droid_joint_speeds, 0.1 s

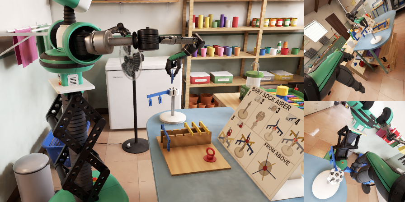R joints 98 44 -105 58 134 -112 -121, 458 -296 253, -12 4 -99, -75 65 12, 1, tips 14 37 124, 24 52 125, 6 55 125, -10 42 56, -22 41 51. L joints 55 60 -39 94 111 -73 -46, 495 223 305, 8 -24 -97, -33 91 -26, 96, tips 15 12 123, 21 -106 124, 4 -106 125, -13 -107 122, -28 -104 102. Torso joints 370. Base. Camera -303 -1360 585, 48 81 -35, 86 -51 -1

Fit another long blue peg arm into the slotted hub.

[-0.19, -0.15, 0.02, -0.18, -0.12, 0.03, -0.22, 1.00, 0.000, 0.000, 0.000, 0.000, 0.000, 0.000, 0.000, 0.000, 0.000, -0.009, 0.014, -0.003, 0.000, 0.000, 0.000, 0.00, 0.00, 0.00, 0.00, 0.00, 0.00, 0.00, 0.00, 0.000, 0.000, 0.000, 0.000, 0.000, 0.000, 0.000, 0.000, 0.000, 0.000, 0.000, 0.000, 0.000, 0.000, 0.000, 0.000, 0.000, 0.000, 0.00]
